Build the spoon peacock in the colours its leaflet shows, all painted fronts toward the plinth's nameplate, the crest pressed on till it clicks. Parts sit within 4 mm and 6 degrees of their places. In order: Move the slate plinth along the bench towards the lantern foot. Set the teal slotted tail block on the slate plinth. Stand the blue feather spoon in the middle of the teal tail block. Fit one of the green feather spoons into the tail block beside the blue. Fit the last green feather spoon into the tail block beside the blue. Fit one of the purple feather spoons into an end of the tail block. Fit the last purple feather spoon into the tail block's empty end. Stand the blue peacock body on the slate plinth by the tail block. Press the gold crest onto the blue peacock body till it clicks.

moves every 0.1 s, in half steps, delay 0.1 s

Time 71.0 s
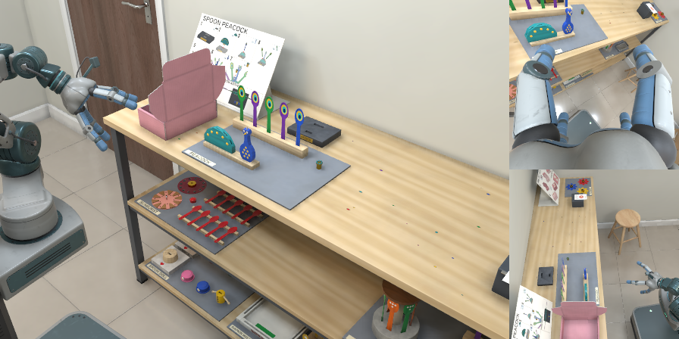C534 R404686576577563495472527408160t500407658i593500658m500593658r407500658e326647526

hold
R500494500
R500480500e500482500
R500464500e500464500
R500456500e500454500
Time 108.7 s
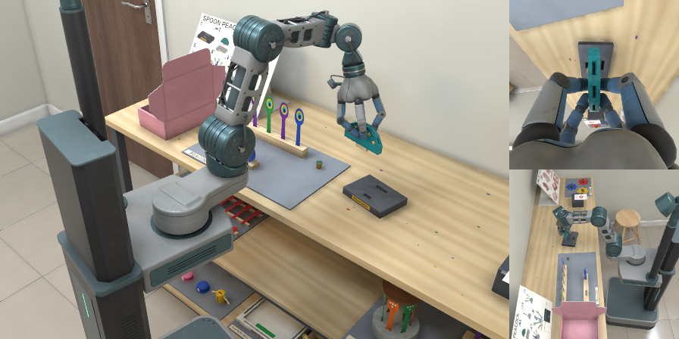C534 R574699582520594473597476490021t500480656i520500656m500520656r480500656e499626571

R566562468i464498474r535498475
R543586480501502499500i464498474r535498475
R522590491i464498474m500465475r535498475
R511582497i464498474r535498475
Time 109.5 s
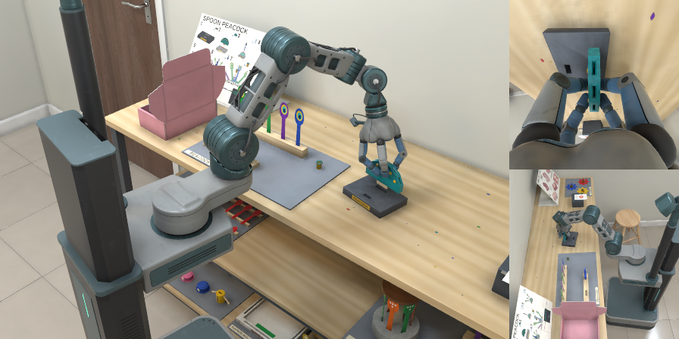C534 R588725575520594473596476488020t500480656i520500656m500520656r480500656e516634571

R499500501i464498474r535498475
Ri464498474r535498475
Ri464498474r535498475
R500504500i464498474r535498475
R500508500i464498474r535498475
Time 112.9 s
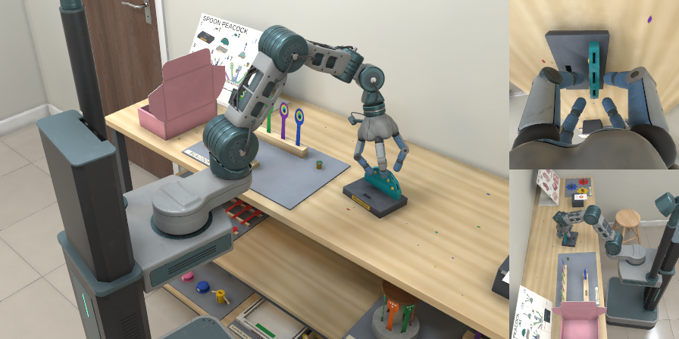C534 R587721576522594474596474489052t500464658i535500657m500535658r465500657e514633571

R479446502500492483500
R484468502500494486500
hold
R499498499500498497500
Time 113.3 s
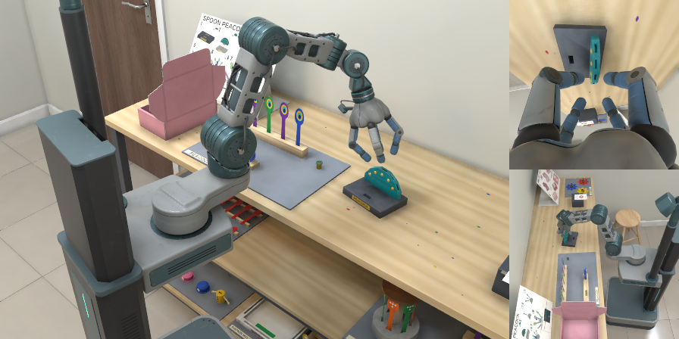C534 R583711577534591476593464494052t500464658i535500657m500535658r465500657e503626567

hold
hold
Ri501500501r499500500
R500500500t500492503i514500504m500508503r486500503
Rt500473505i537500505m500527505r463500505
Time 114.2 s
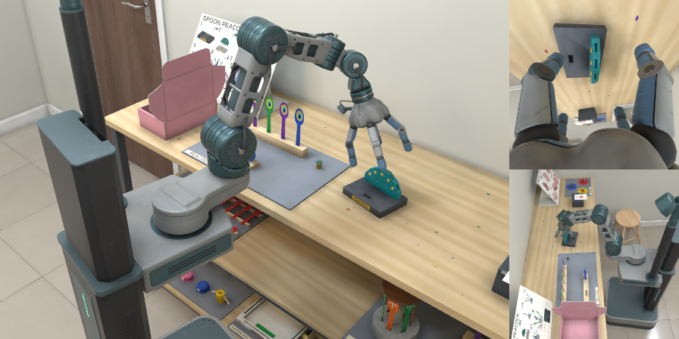C534 R583711577534591476593463495146t500417660i605500652m500582661r394500652e502626567

Rt500494498i512500491r489500491
hold
R499498501500498500500t500506499m500495499r497500497
R489492509496488499500t500512500m500489500
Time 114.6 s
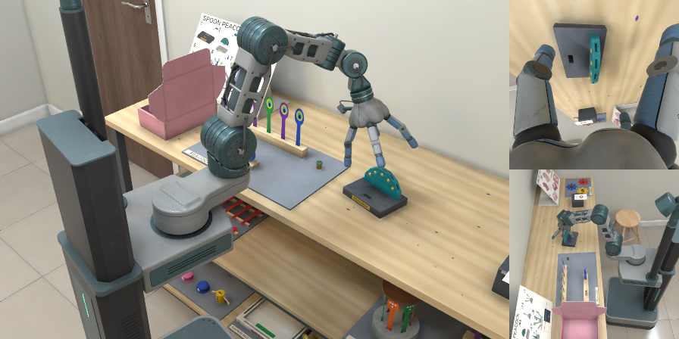C534 R583711577534591476593463495160t500407658i624500638m500593658r377500639e502626567

R478486518493478496500t500512500m500489500
R471480522491472492500t500512500m500489500
R470478523490468490500t500511500m500490500
R470480523488468492500t500511500m500490500
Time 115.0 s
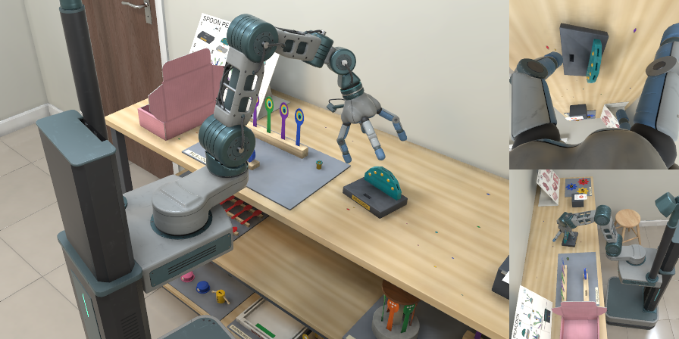C534 R579708581542588477591460512137t500423658i624500638m500579658r376500638e496624566

R470480526488468492500t500511500m500490500
R470482526488468492500t500511500m500490500
R468484525488466492500t500511500m500490500
R470486523490466493500t500511500m500490500
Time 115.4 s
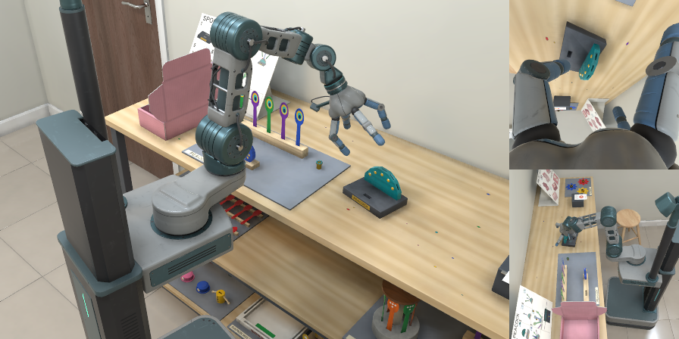C534 R573704586552583482582457537112t500437658i624500638m500568658r376500638e486622564

R471486525490468493500t500512500m500490500e459496488
R471488525488468492500t500512500m500489500
R468492525488468492500t500512500m500489500
R470492523491468492500t500512500m500488500
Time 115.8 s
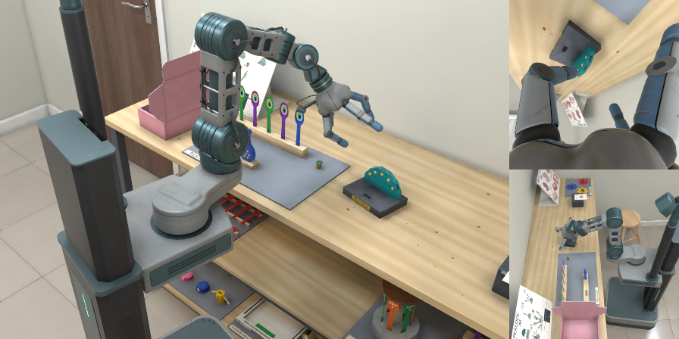C534 R567701592561579489567456560085t500451658i624500638m500556658r376500638e478621561

R471494522491468492500t500513500m500488500
R470494523488468492500t500512499m500487499
R470494523488468492500t500506499m500487499
R471494522490468493500m500497499
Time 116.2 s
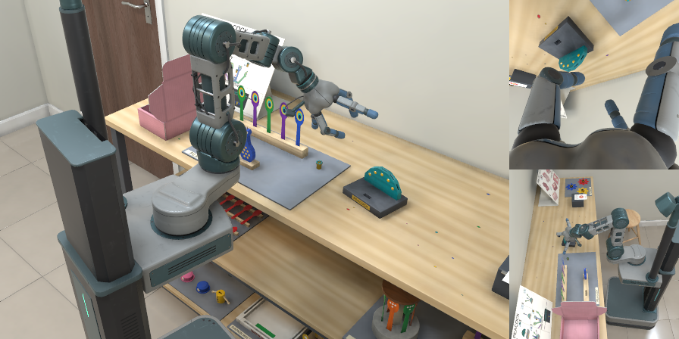C534 R560700597567574499548458577056t500466657i624500638m500542658r376500638e471621556

R471494522490468493500t500509497i498500501m500487496r502500501
R471494525490466493500t500501501i500500499m500495500r500500499
R471494525490466493500t500500501i500500499m500497501r500500499
R472492523490468490500i501500499m500501501r499500499
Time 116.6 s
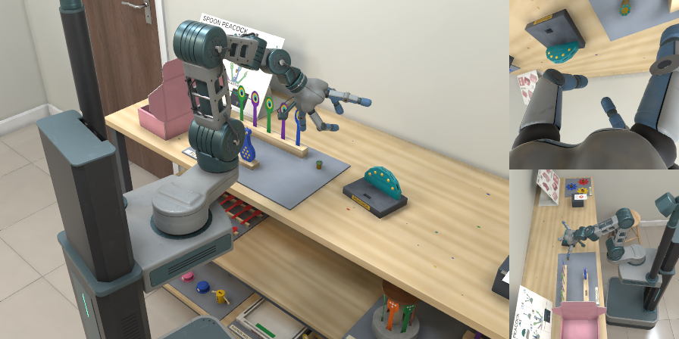C534 R554698602570571510525462589042t500471657i623500638m500532656r377500638e467622550

R472494523490468490500t500510496i499500501m500485494r501500501
R471494525490468493500t500501500i501500500m500499500r499500500
R471494522490468493500t500505498i499500501m500491497r501500501e461508488
R472494523490468493500t500494502i501500500m500506503r499500500e427506516
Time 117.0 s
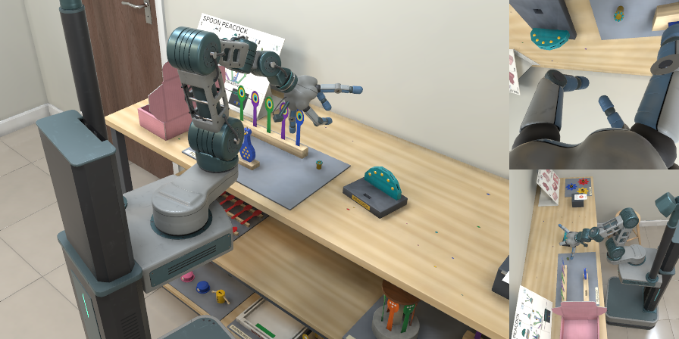C534 R548697608570568521501469595034t500474656i624500638m500526655r376500638e464623544

R470494523490468493500e419504531
R472494523491468492500e430502530
R475496520491468492500e443502528
R472500521490468493500e454500525
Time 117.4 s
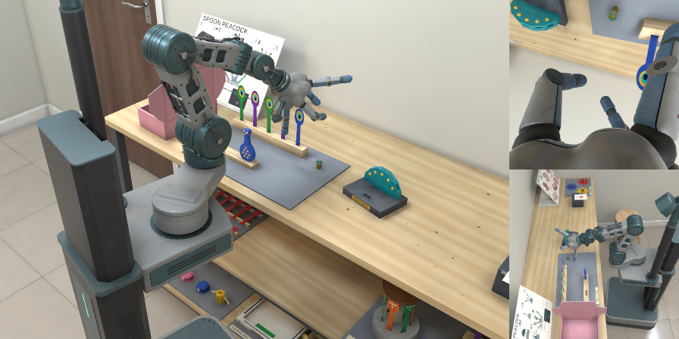C534 R542696613568566533477477594042t500469657i624500638m500530657r376500638e449624549

R472500523488468492500e462500522
R474502522490468490500e471498522
R472502523491468492500e476498519
R472504523490468493500e485496519
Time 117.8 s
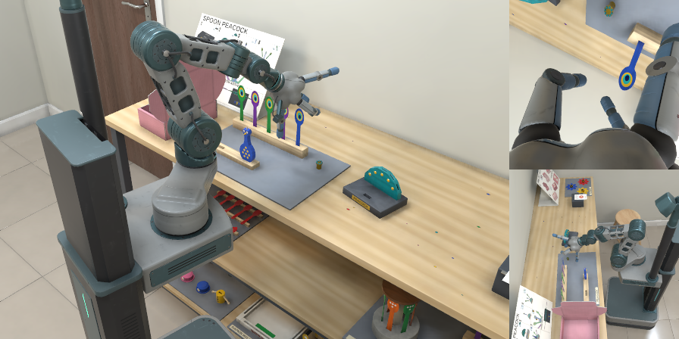C534 R536696618563565543454486588043t500469657i624500638m500531657r376500638e441624554

R472508523490466493500e491498519
R472508523490468493500e495498514
R475508520490470493500e499498510
R479506516493476493500e503496508
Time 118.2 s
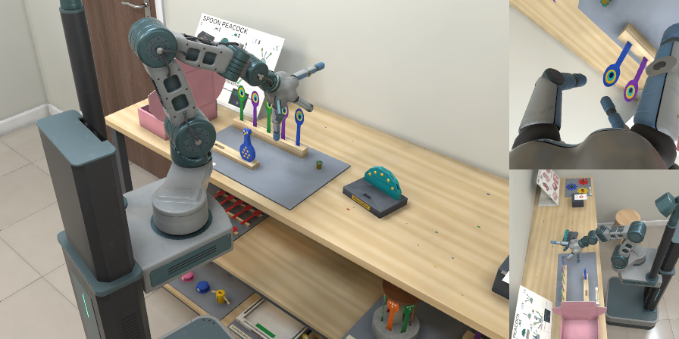C534 R530697624555565552434496575043t500469657i624500638m500531657r376500638e438623558

R486506512496482496500e503498508
R492502509499490499500
R497500503
R500500500500498500500
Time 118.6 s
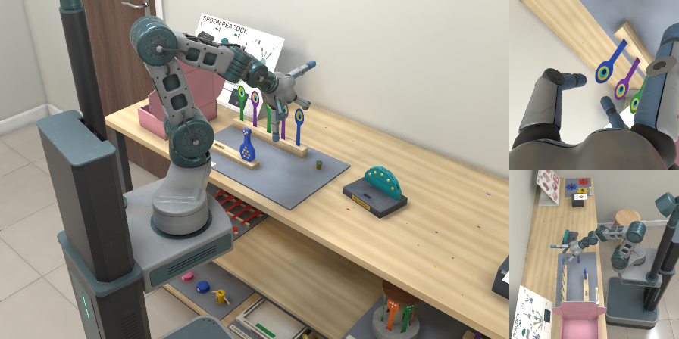C534 R527698626551565556426500567043t500469657i624500638m500531657r376500638e438623559

hold
R500500500
R500500500
R503516503499502501500
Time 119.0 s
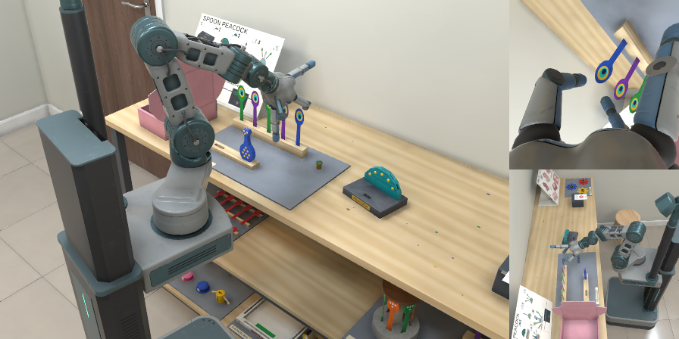C534 R527698626550565557425500566043t500469657i624500638m500531657r376500638e439623559

R507536510497502503500e532488519
R509546511e539488529
R507546510e538492527
R506538505e532498522
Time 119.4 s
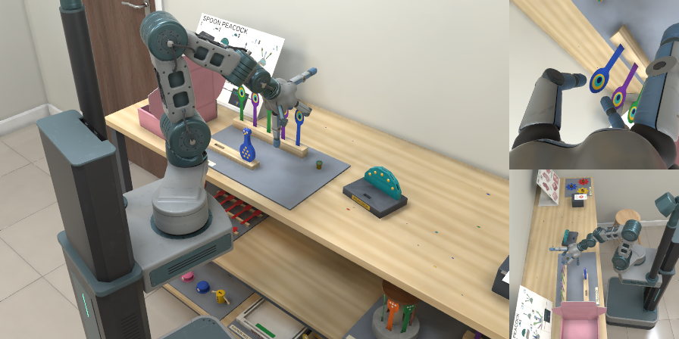C534 R529706628550567555426500567043t500469657i624500638m500531657r376500638e444621563

R504530504
R501518501
hold
hold
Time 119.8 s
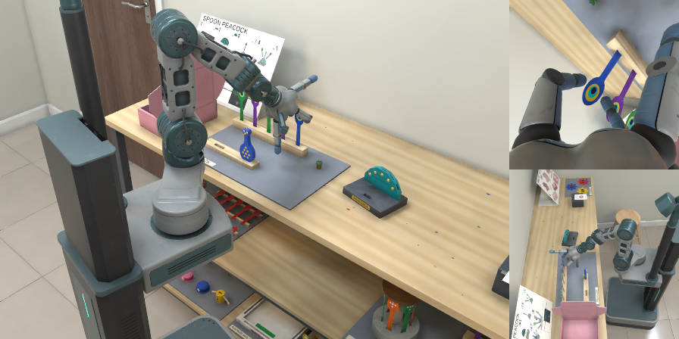C534 R529711629550567555426500567043t500469657i624500638m500531657r376500638e450621566

hold
Rt500503500m500497500
Rt500511500m500489500
Rt500504500m500497500
Rt500503499i498500501m500494498r502500501
Rt500504497i494500505m500491495r506500505
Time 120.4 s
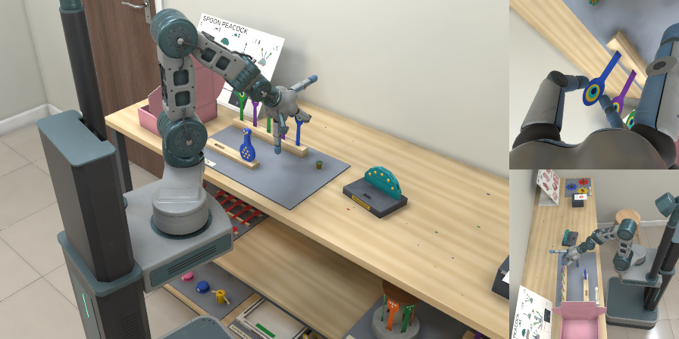C534 R529711629550567555426500567033t500475658i624500638m500527658r376500638e449621566

Ri493500506m500491496r507500506
Rt500505498i493500505m500492497r507500505
Ri493500505r507500505
Ri493500505r507500505
